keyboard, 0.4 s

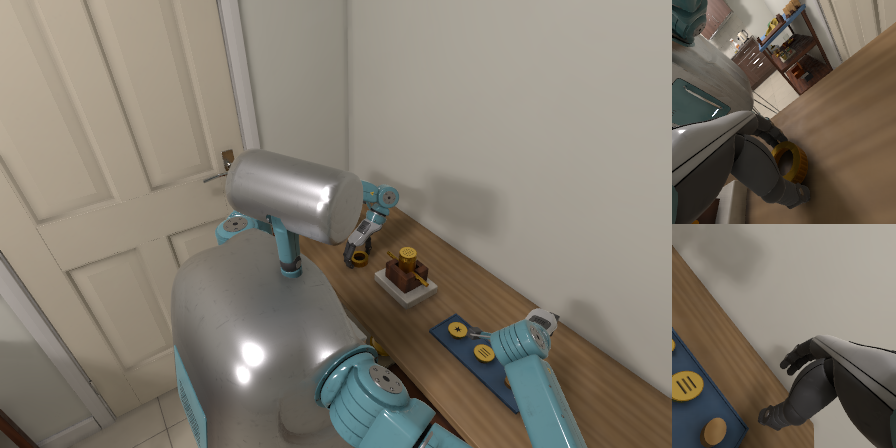R 402 709 524, 28 94 17, 66 -32 68, 65, tips 15 7 125, 21 87 125, 4 86 125. L 48 842 966, 0 100 0, 73 0 69, 68, tips 15 -5 124, 21 -88 125, 4 -88 125. Base. Camera 1676, -2 59 81, 100 3 0

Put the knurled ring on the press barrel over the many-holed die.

L> x29 thumb 0 -14 0 index 0 14 0 middle 0 14 0
